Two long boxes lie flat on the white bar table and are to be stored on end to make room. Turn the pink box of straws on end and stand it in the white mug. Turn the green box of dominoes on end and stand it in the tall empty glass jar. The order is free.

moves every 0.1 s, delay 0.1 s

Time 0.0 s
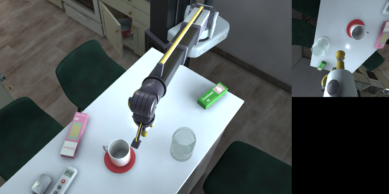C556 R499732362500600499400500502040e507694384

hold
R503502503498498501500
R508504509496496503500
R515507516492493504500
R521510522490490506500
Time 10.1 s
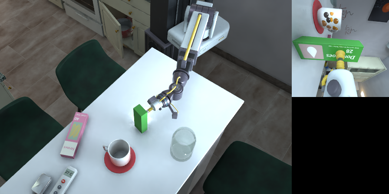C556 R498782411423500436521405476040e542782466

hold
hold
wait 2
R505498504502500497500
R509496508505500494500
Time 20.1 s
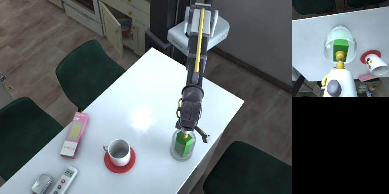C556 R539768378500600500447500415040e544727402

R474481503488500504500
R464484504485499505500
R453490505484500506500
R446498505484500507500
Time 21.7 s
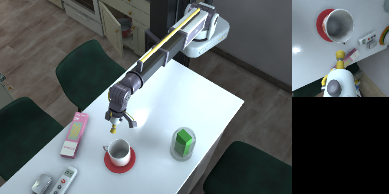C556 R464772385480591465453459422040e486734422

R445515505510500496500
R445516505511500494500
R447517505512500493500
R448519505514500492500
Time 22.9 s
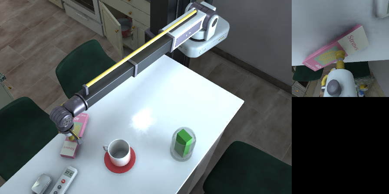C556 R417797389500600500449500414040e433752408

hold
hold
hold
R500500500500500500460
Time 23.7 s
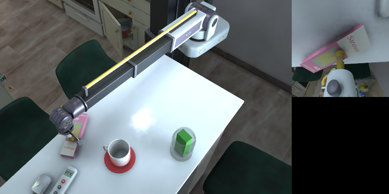C556 R417799389500600500449500414000e433754408

R500506500
R500506500
R500505500
R500500500
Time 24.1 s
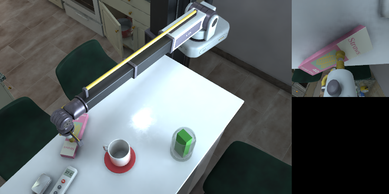C556 R417801389500600500449500414000e433756408

hold
hold
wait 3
R500498500
R501489500497500501500
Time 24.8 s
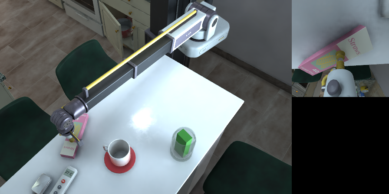C556 R417801389500600500449500414000e433756408

R503477499495500501500
R506464499491500501500
R508455498489499501500
R513451497485499501500
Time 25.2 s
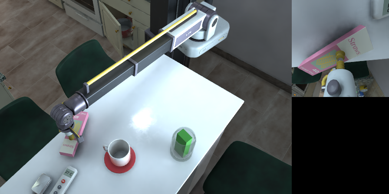C556 R418793389499600494449494414000e435749410

R517449496483498502500
R521454495481498502500
R522457494481498502500
R523461493480499502500
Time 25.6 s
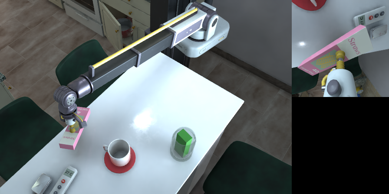C556 R426772387497595468452471417000e444730422

R523463493480499502500
R524466493480498502500
R525468493481498502500
R525471493481498502500
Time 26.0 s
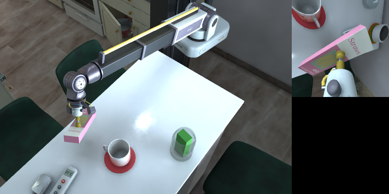C556 R434758385496585447454451426000e451725428

R525472493480498502500
R525476493480498502500
R525480493480498502500
R525483493481498502500
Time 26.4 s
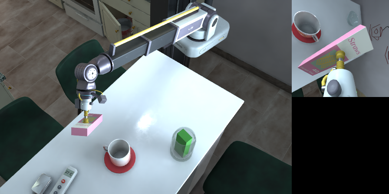C556 R444747382495567426458432440000e461723436

R525484493480498502500
R524487493480499502500
R524491493480499502500
R525493493481498502500
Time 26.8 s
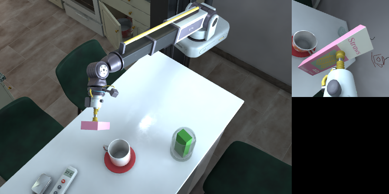C556 R454741379496545411461417460000e471727441

R526495493481498502500
R524496493482498502500
R523498494483498502500
R520502494485499501500
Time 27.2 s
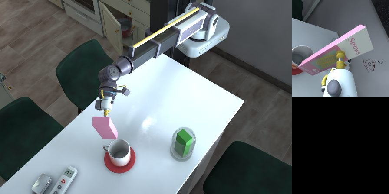C556 R465738376498517402464408485000e481738443

R518505495488499501500
R514509496491499501500
R510511497494499501500
R506508498
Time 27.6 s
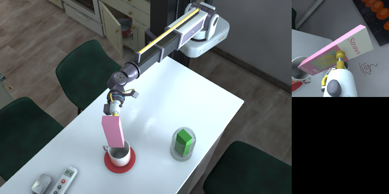C556 R471740375499503400466406498000e486745443

hold
hold
hold
R501508499
R502517498
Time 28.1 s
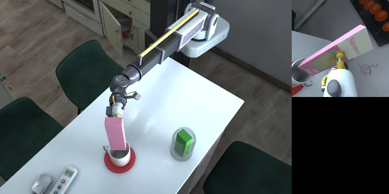C556 R473742374499500400466406500000e487747443

R501526498
R500529499
R500534501
R500536501
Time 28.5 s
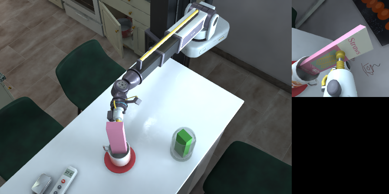C556 R473751374499500400466406500000e487755442

R500533500
R500528500
R500521500
R500516500
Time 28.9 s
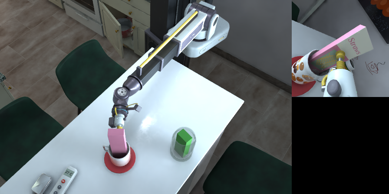C556 R473764374499500400466406500000e487766443

R500509500
hold
hold
hold
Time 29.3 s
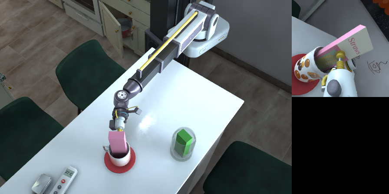C556 R473768374499500400466406500000e487770443

hold
R500501499
R500502499499500500500
R500503499
R500503500
R500503500
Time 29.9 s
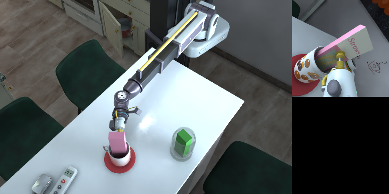C556 R473769374499500400466406501000e487771442

R500503500
R500503499
R500503499
R500504499
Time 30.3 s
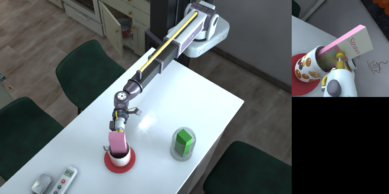C556 R473770374499500400466406501000e487772443

R500500499
hold
hold
hold
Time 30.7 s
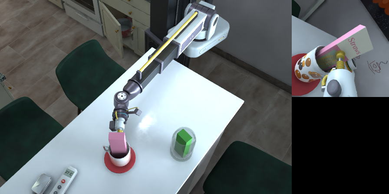C556 R473770373499500400466406501000e487772442

hold
hold
R500501500500500500530
hold
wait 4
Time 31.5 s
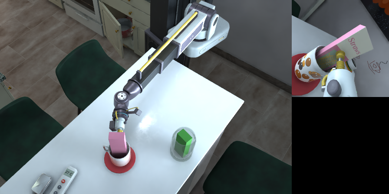C556 R473770374499500400466406501000e487772442

hold
hold
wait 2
R500498511
R501495522501500500500
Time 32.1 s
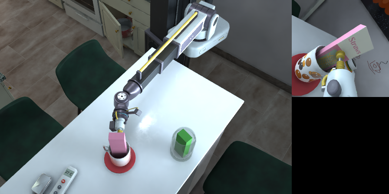C556 R473770374499500400466406501040e487772442

R501489532506500500500
R501484533512500500500
R500481530516500500500
R500481525517500500500
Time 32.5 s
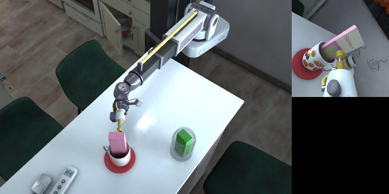C556 R473767384499507400466406493040e488766452

R500483519515500500500
R500486515512501500500
R500489512509501500500
R500493508507500500500
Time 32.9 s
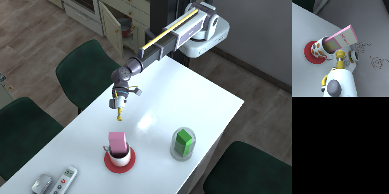C556 R473760393499528404466410474040e488752458

R500496504
hold
hold
R500500500500500500500
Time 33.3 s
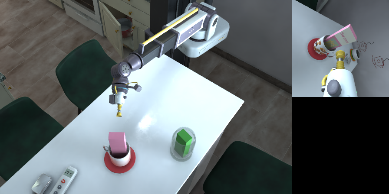C556 R473758395499534406466411469040e489747460

hold
hold
hold
hold
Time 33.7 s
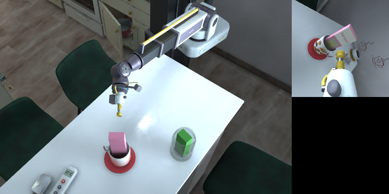C556 R473758395499534406466411469040e488747460

hold
hold
hold
hold
